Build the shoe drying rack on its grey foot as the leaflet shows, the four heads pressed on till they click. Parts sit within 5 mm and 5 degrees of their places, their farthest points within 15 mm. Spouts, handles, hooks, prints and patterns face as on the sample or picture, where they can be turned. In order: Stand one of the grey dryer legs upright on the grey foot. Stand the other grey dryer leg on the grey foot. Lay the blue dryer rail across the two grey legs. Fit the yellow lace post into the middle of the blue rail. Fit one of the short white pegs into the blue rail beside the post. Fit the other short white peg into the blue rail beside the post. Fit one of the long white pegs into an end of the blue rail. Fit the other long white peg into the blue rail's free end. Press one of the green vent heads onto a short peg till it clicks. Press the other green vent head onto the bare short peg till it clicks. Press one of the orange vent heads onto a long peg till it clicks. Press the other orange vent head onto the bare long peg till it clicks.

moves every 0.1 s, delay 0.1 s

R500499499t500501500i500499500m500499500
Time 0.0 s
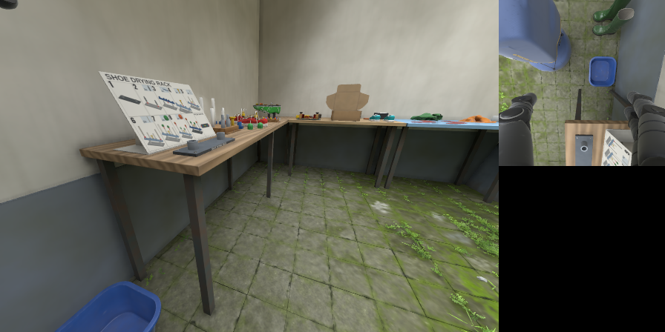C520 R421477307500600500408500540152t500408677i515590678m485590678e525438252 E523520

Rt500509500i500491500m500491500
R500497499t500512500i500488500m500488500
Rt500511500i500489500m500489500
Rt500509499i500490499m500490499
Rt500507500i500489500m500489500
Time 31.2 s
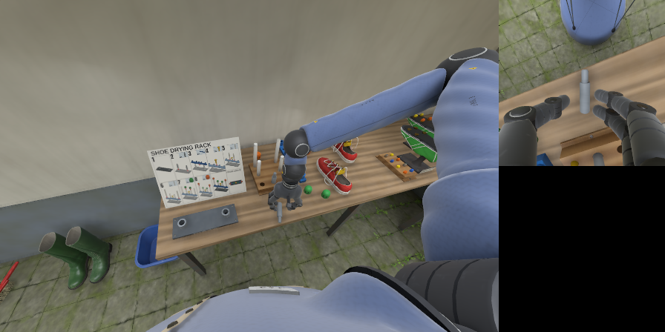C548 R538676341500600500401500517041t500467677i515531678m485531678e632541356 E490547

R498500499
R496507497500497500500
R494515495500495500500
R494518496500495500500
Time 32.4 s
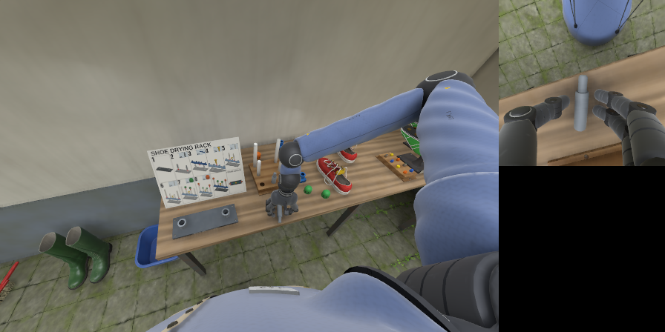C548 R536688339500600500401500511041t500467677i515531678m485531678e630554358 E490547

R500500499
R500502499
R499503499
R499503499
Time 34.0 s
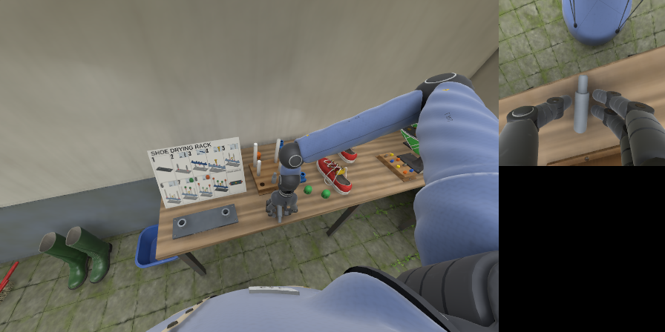C548 R536689339500600500401500511032t500472676i515527678m485526678e630555358 E490547

Rt500505500i500495500m500495500
Rt500505500i500495500m500495500
R499498499t500505500i500495500m500495500
R499495499t500499500i500499500m500499500
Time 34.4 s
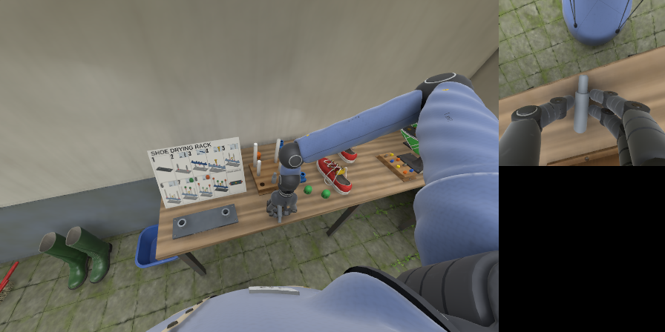C548 R536689339500600500401500511023t500477677i515522678m485522678e630555358 E490547

R499492499t500516494i500488496m500488496
R499490499t500531484i500476489m500475489
R499490499t500543474i500467483m500466483
Rt500540476
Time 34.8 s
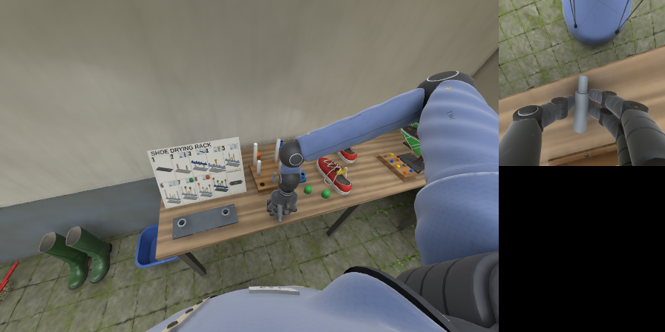C548 R536686339500600500401500511018t500480676i515520678m485520678e631553358 E490547

Rt500540476i500466484m500465483
Rt500539477
hold
R499498499501499500500
R499495500502497500500
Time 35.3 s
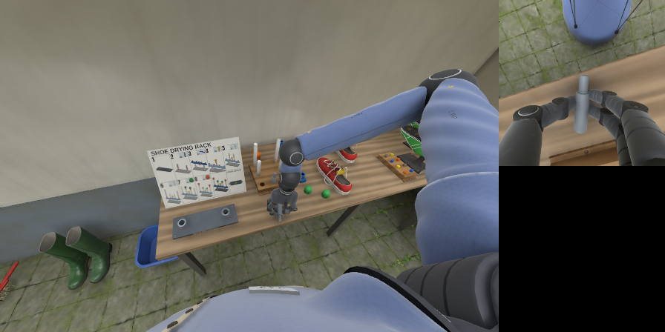C548 R536686339500600500401500510018t500480675i515520678m485520678e631553358 E490547

R499492501502494500500
R498493504503491501500
R497495506505488502500
R497498507506486502500
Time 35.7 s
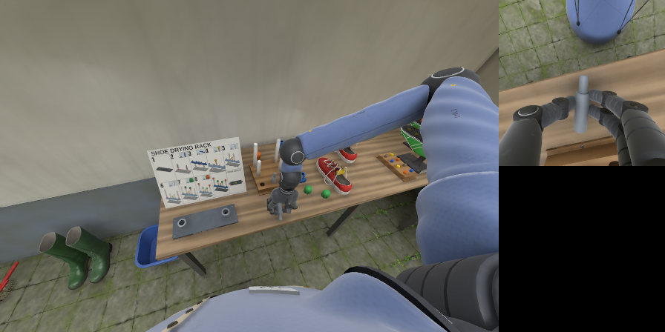C548 R536684341499600504400499500018t500480675i515520678m485520678e632552357 E490547

R497500508507484501500e507501496
R497501509507484501500
R497502509507485501500
R498503508507486500500
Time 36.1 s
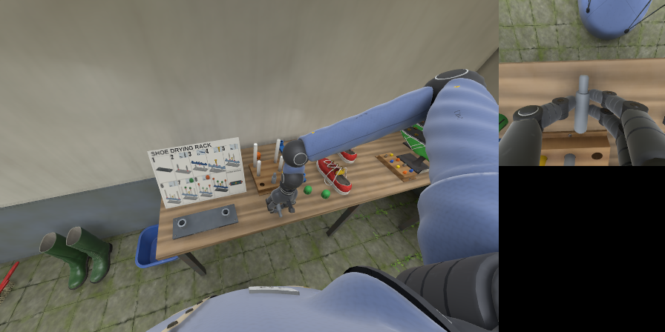C548 R534685345495599513403498477018t500480675i515520678m485520678e635554355 E490547

R498502506506488500500
R498501504505491500500
R499500502504494500500
R499499501502497500500
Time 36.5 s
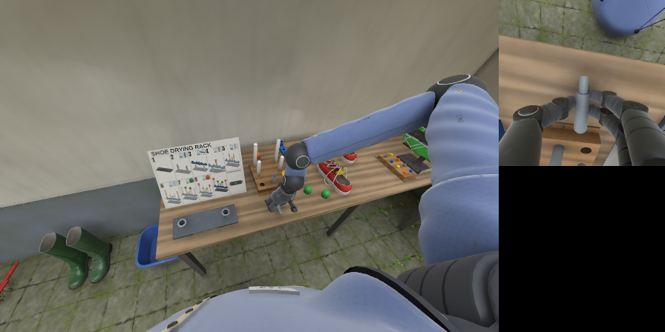C548 R534686348492598519408500461018t500480675i515520678m485520678e636556354 E490547

hold
hold
R499499498
hold
hold
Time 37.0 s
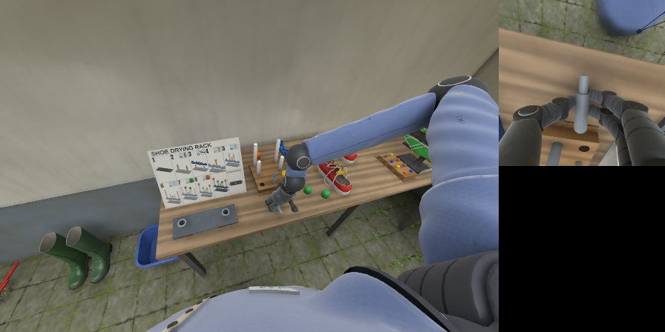C548 R534686349492598520408500460018t500480675i515520678m485520678e636556354 E490547

hold
R499499498
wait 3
R499499499503499501500t500535482i500469486m500469485
R499499498507499503500t500530485i500473488m500472487
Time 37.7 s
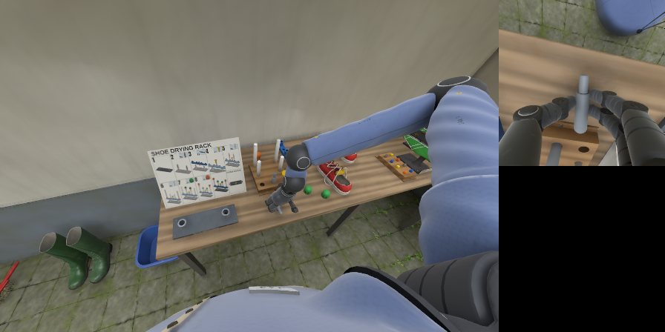C548 R534686348491598520409500460018t500480675i515520678m485520678e637557353 E490547

R500499497511500505500t500525489i500477491m500476490
R501499496513500506500t500520492i500482493m500481492e529519476
R500500496514500507500t500515495i500486495m500485494e535523469
R500500497514500507500t500514495i500487495m500486494
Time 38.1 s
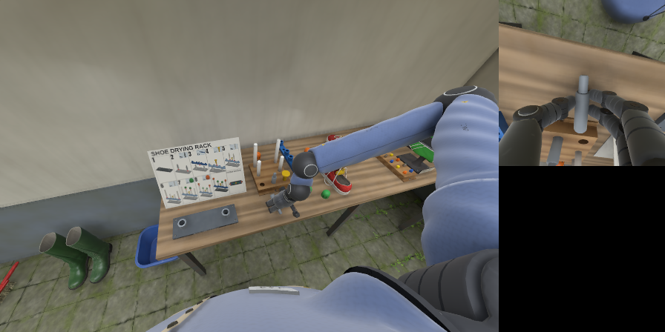C548 R534686348484592535409500459019t500479676i515520678m485520678e646563346 E490547

R499499497512500506500t500513496i500488496m500487495
R500498497510500504500i500489496m500488495
R498500497509499504500t500512496i500490497m500488496
R498501498509499504500t500512496m500489496
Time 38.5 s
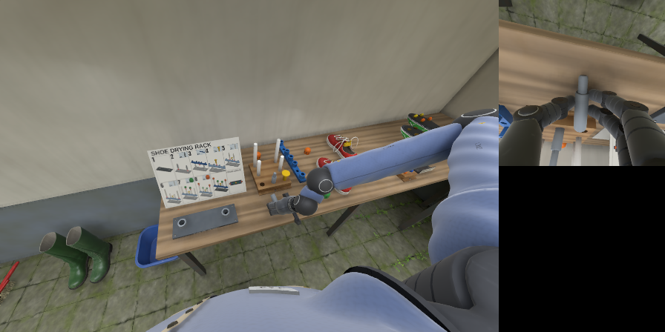C548 R533686348478584549409500459019t500478676i515520677m485520678e659574332 E490547

R498499499508500505500i500491497
R498498498507500505500t500511496
R500497500508500504500
R501498501508499503500m500490496
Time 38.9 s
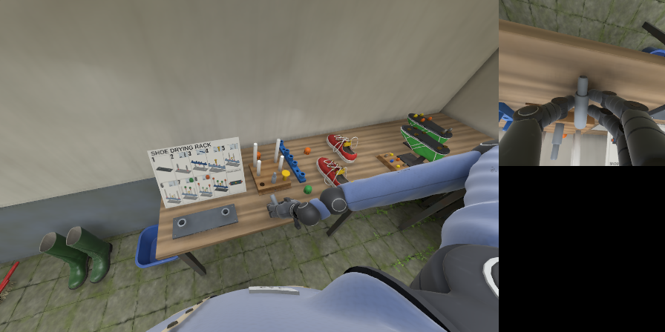C548 R532686347474578557409500459019t500478677i515520677m485520678e668586316 E490547

R500499501507499504500i500492498
R501500501508500504500
R502500501509500504500
R503501500511500504500
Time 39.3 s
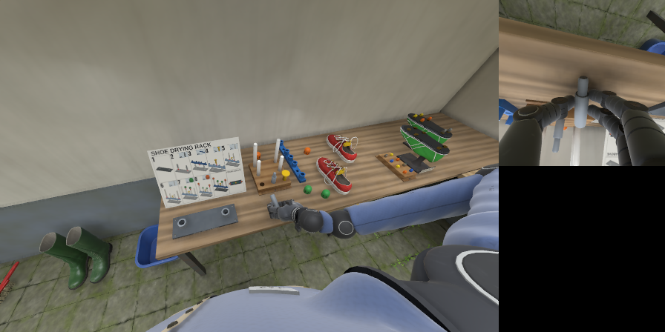C548 R533686347471571564409499459019t500478676i515520677m485520678e670597308 E490547

R502501499512501504500
R501501499511501504500
R500500499509501503500
R499499499506501502500
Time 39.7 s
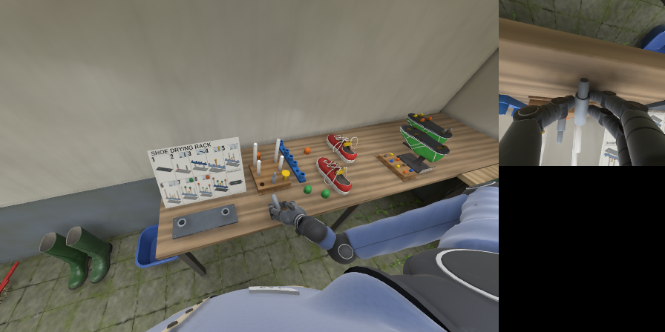C548 R534687348467561572409500459019t500478676i515519677m485520678e668608303 E490547

hold
hold
R499499500501500500500
hold
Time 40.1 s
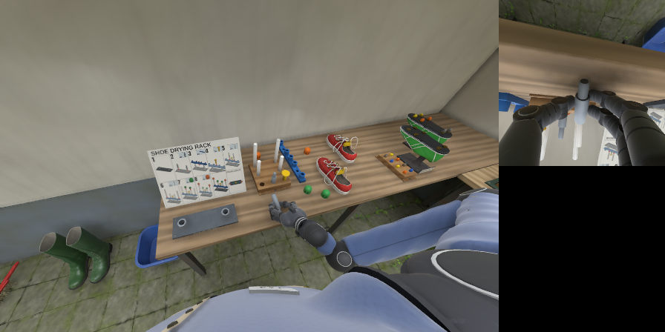C548 R534687348467558575409500459019t500478676i515519677m485520678e668610302 E490547

hold
Rt500515494i500490496m500487495
R499498499t500528487i500480492m500477491
R499497499497500499500t500541476i500469485m500466483
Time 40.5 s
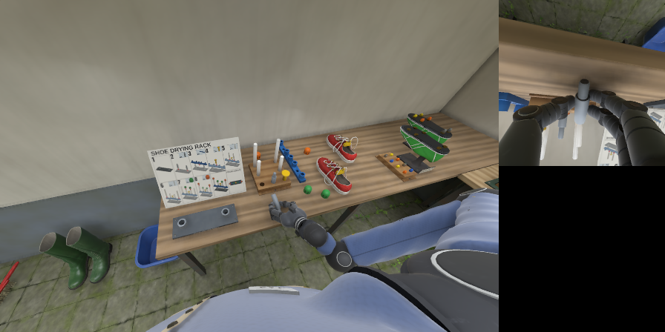C548 R534686348467558575409500459018t500479676i515519677m485520677e668610302 E490547

R498495500494500497500i500469485
R498494500492500496500i500468484m500465482
R497494499492500497500
R498494499491500497500
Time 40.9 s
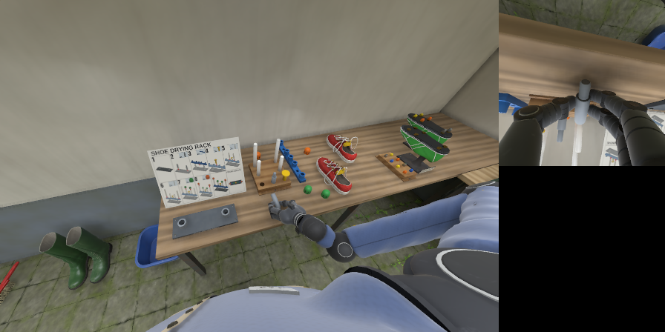C548 R533685348470566569409500459016t500481675i515518677m485520677e669603305 E490547

R497494499492499497500
R496495498493499497500
R499496498493499497500
R499496498493500498500
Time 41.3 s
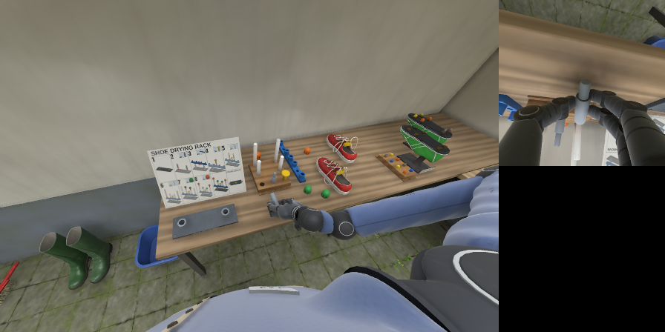C548 R532684348472574562409500459016t500481675i515518677m485520677e671590311 E490547

R497496497493499498500
R500497498493500497500
R501495499493500496500
R500493499492500496500
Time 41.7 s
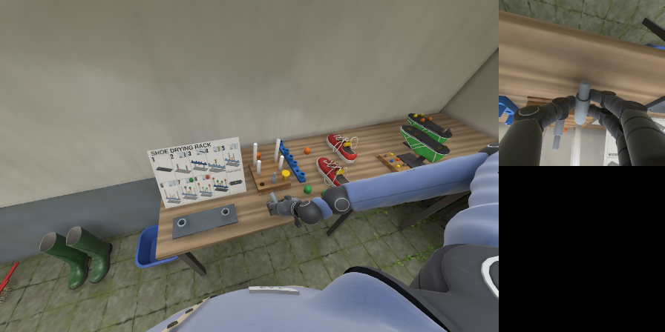C548 R532682348474579555409499459016t500481675i515518677m485520677e665578323 E490547

R501491501491500496500e471467541
R502490502491501495500e472473537
R501489501490501494500e470474536
R499485501487500493500e465463537
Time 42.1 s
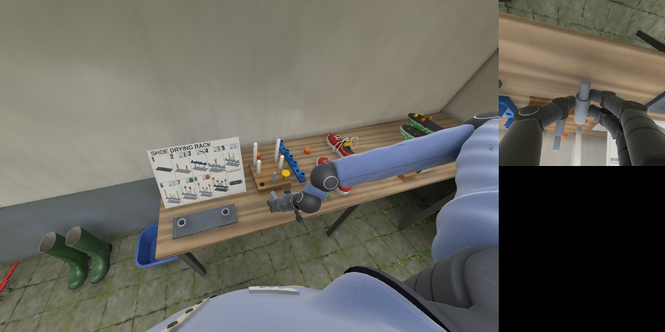C548 R533679348478587545409499459016t500481675i515518677m485520677e654567338 E490547

R498483502484500492500e466459534
R498482502484501491500
R499484501486501492500
R498487500489501494500
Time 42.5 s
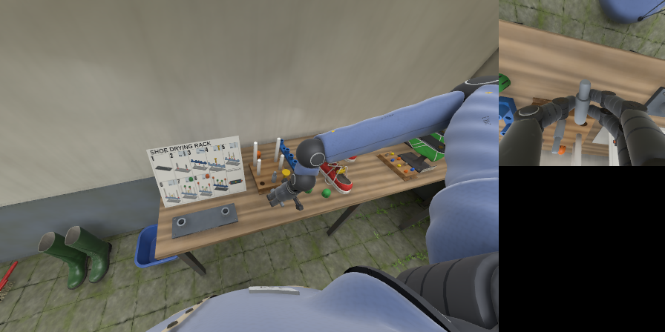C548 R534671349488596526409499459016t500481675i515518677m485520677e643551349 E490547

R499491499492500496500
R499495499
hold
hold
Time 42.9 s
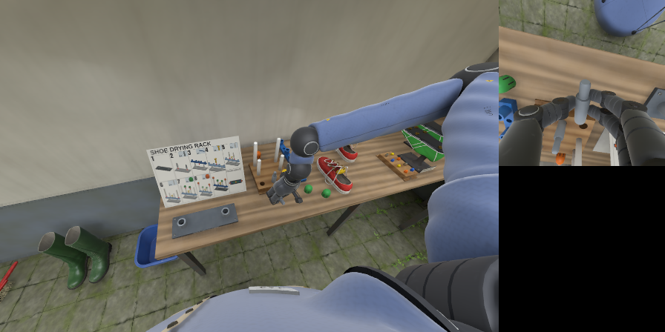C548 R534669349491598520409500459016t500481675i515518677m485520677e640547351 E490547

R495491498498502501500
R491482497497504503500
R485479496494506505500
R478480495492509507500
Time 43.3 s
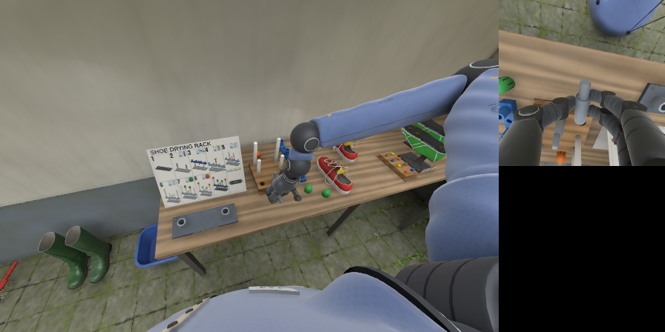C548 R530663348488598515407494464016t500481675i515518677m485520677e640544350 E490547

R472483495490511509500
R467486493489511510500e502499498
R464489492489511509500
R462490492488512509500
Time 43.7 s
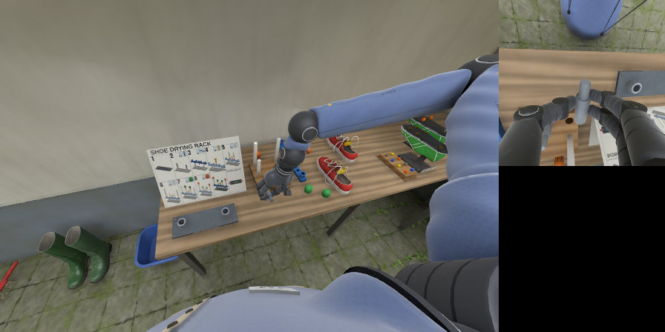C548 R517658345477597504404478482016t500481675i515518677m485520677e638543352 E490547

R461492491487512509500
R461494492487511509500e493510505
R460496491487511508500
R459496491487511508500
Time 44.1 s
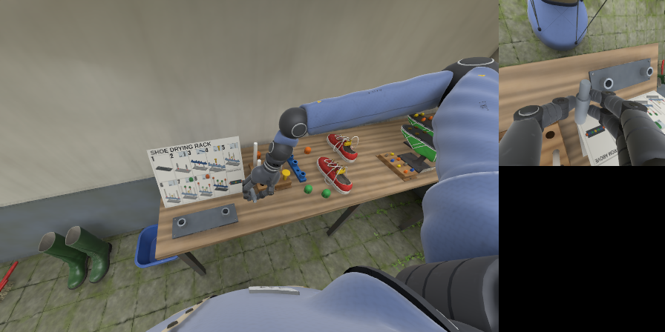C548 R500656341466593490406466504016t500481675i515518677m485520677e633547356 E490547

R459498490487511507500
R458498491486511507500e488519508
R458499491485511507500e489521508
R458500491485510507500e488522507
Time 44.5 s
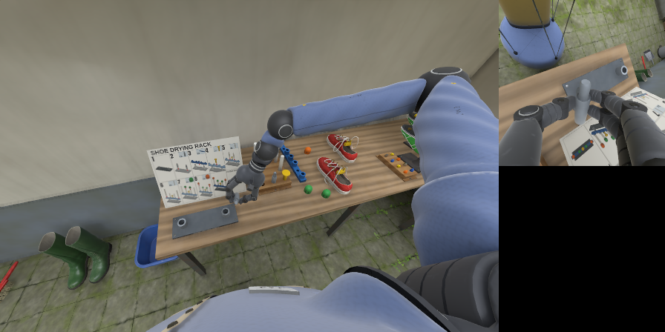C548 R482654338455586478412461527016t500481675i515518677m485520677e625554361 E490547

R458501490485510506500
R458501491485510506500
R458503490485510505500
R458503490485509505500e483530506
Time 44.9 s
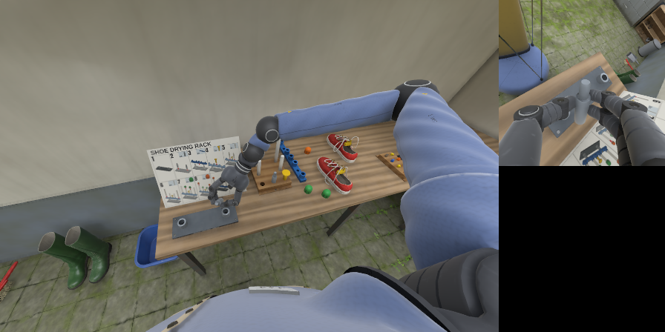C548 R464655333445577467420463548016t500481675i515518677m485520677e617565365 E490547

R458504491484509505500e482531505
R459504491484508504500e482533504
R460505491484508504500e482536502
R460506491483508504500e481536501
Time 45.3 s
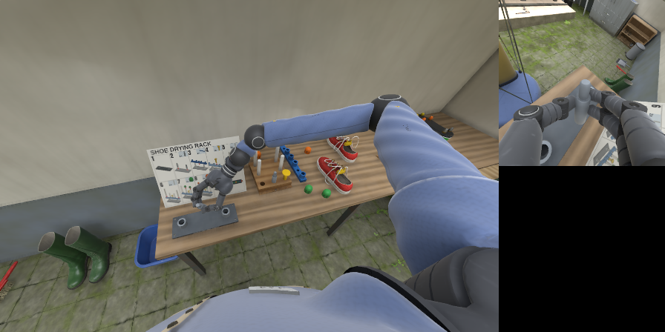C548 R446657329437565457428473564016t500481675i515518677m485520677e607577368 E490547

R462507491483508503500
R463508491483507503500
R468509492484506503500
R473509494486505502500
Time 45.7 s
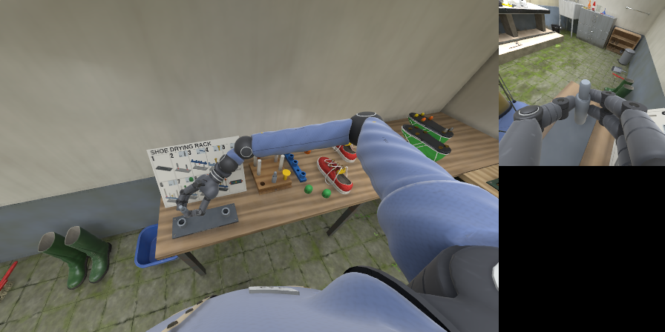C548 R431659326430550449436489576016t500481675i515518677m485520677e598593368 E490547

R481509495490504501500e490523496
R487508496493503501500e493516497
R493505498
hold
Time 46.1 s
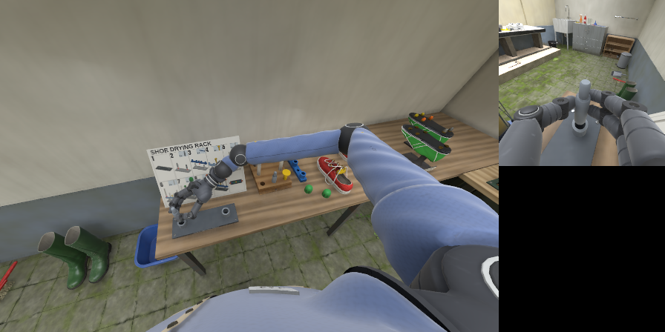C548 R425663325428543446439497579016t500481675i515518677m485520677e595600367 E490547

hold
hold
R499503499
R499507500
R500508500
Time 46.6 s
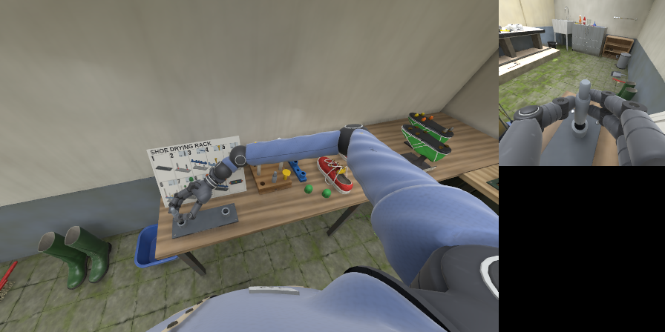C548 R425664325428543446439497579016t500481675i515518677m485520677e594601366 E490547

R500507500500500501500
hold
R499501499
hold
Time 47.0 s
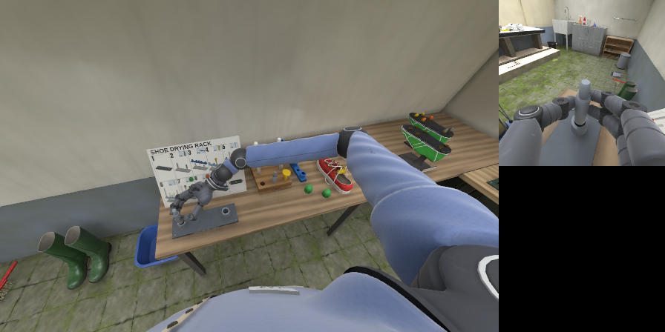C548 R425666325427542446439496579016t500481675i515518677m485520677e595602366 E490547

hold
hold
R499501499
R499503499
R500505499
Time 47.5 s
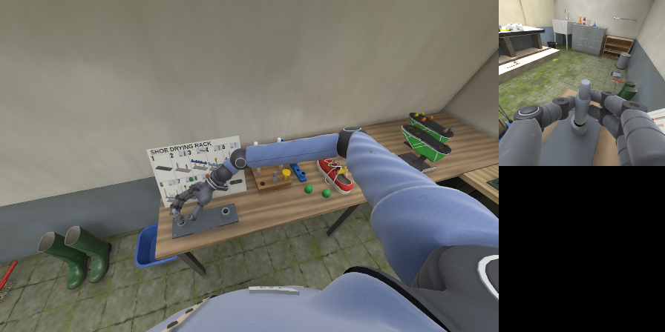C548 R425667325427543446439496579016t500481675i515518677m485520677e594603366 E490547

R500505498
R499504498
R499504499
R499506499
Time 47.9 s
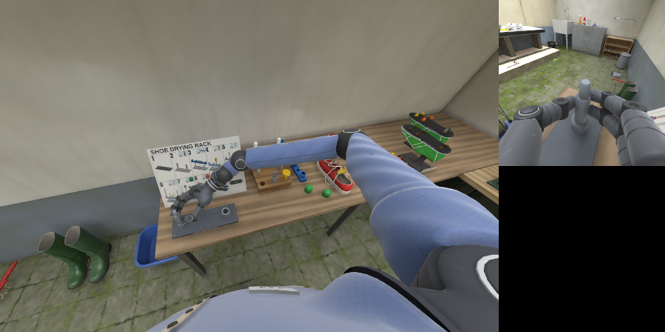C548 R425669325427542446439496579016t500481675i515518677m485520677e594604365 E490547

R499506499
R499507499
R499508499
hold
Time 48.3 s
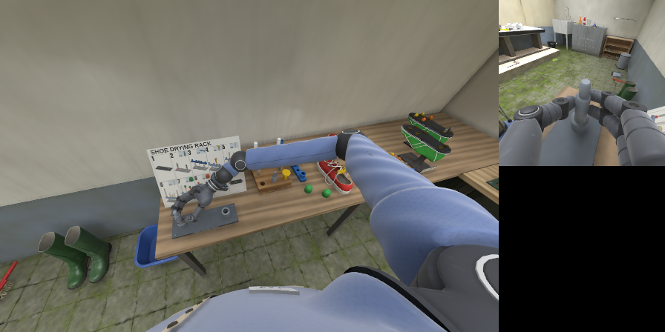C548 R425670325427542446439496579016t500481675i515519677m485520677e594605365 E490547

R500506499
hold
hold
R499512498
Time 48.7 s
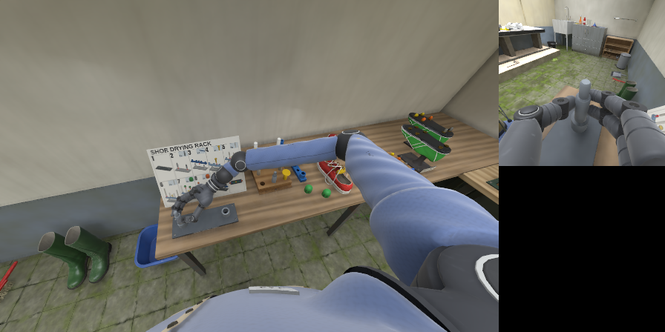C548 R425670325427542446439496579016t500481675i515518677m485520677e594605365 E490547

R499519498e497505499
R499520499t500540476m500466484e496505499
R500517499e498506498
R500512498e499505498
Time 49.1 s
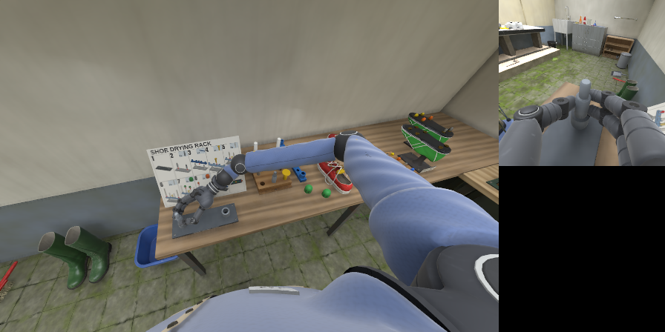C548 R425676325427542446439496579016t500481675i515519677m485520677e593607365 E490547

R500509499e500504498
Re500505498
hold
R500508499t500531484i500475489m500474489
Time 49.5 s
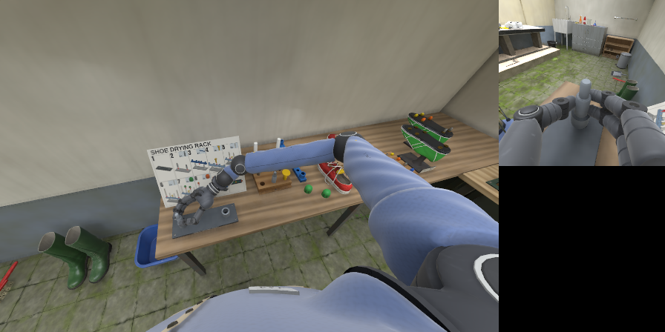C548 R424676326427542446439496579016t500481675i515519677m485520677e593607365 E490547

R500504499t500511496i500491497m500491497
R499500499t500499500i500501500m500501500
R499499498t500498500i500502500m500502500
Rt500497500i500503500m500503500
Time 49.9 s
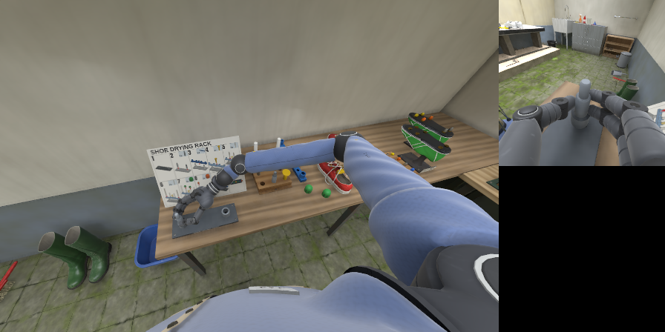C548 R425675325427543446439496579021t500478676i515521678m485522677e593607365 E490547

Rt500497500i500503500m500503500
R500497499t500491500i500509500m500508500
R500488499
R499477499t500494501
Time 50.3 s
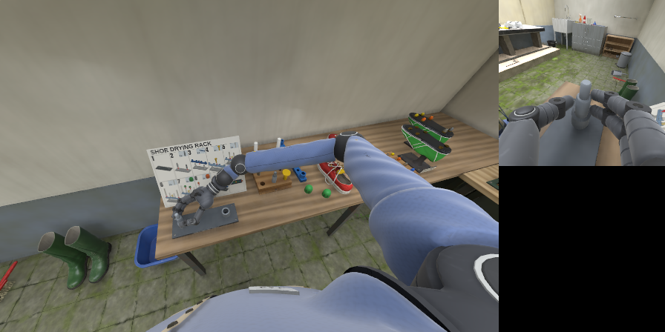C548 R425673325427543446439496579034t500471676i515528678m485528678e594606365 E490547

R499464499t500497501e503481506
R500455500
R504454502502499498500t500506498i500495499m500495499
R511459505504499495500t500502500i500498500m500498500
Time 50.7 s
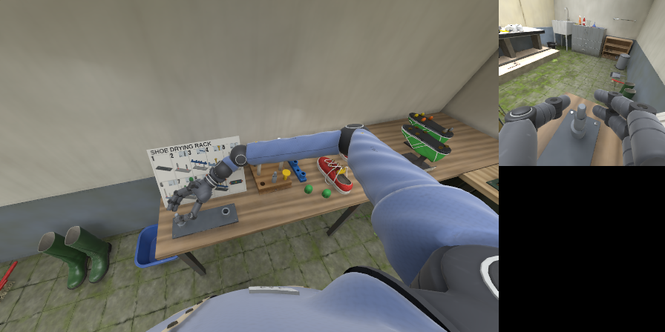C548 R426657325428544447439496579038t500469676i515530678m485530677e596597367 E490547

R525467513507499492500t500510498i500493499m500493499e517456507
R538477519509499489500t500498501i500501501m500501501e523448505
R545484523510499488500m500501501e524448502
R547490524510499488500e525455498
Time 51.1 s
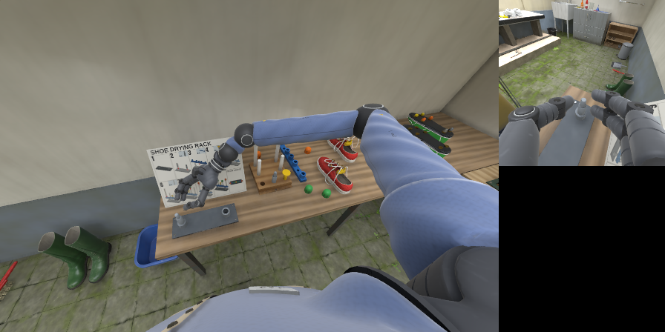C548 R440646333435560453438495578032t500472676i515527678m485527678e604577369 E490547

R548495525509498488500e523460496
R548498524509498488500e521462495
R548500525509498489500e521466494
R548501525509498489500e520468493
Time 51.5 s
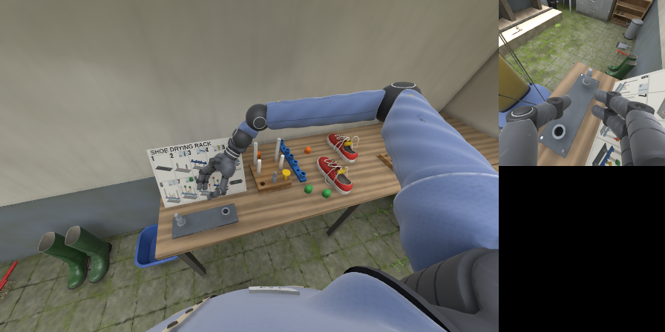C548 R462645345446575461436494577036t500470676i515528678m485528678e615561367 E490547

R548502524509498488500e517471493
R548502524509499488500e517473492
R548504524509499488500e514477491
R548504525509498488500e513477492
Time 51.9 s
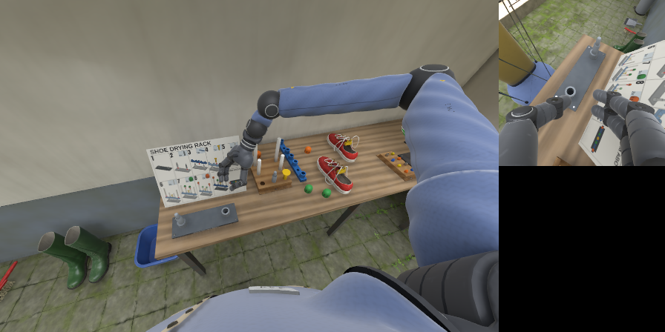C548 R483647356459587471434494575036t500470676i515528678m485528678e622549363 E490547

R548506524508498488500e513480492
R548505524508498488500e513481492
R548506524509498488500e509483493
R548507524509499488500e508485493
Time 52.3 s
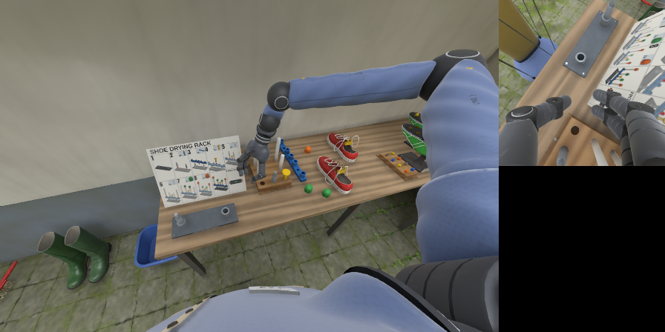C548 R504650367474595481432496573036t500470676i515528678m485528678e628542359 E490547

R548507524509499488500e507486493
R547508523509498487500
R544507523509498487500
R539507520508499488500e501492498
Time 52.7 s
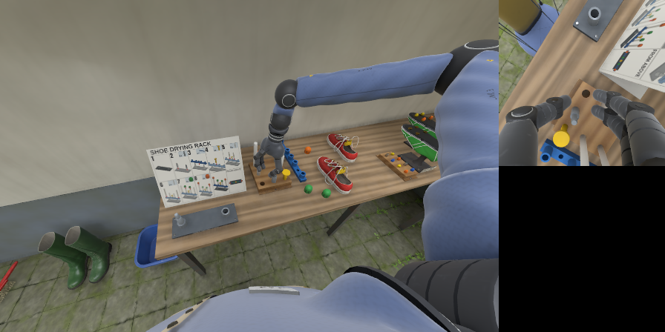C548 R524653377490599493430498571036t500470676i515528678m485528678e631537356 E490547

R529505515507499491500e497487499
R519503510505499493500e496482500
R510502504e494487501
hold
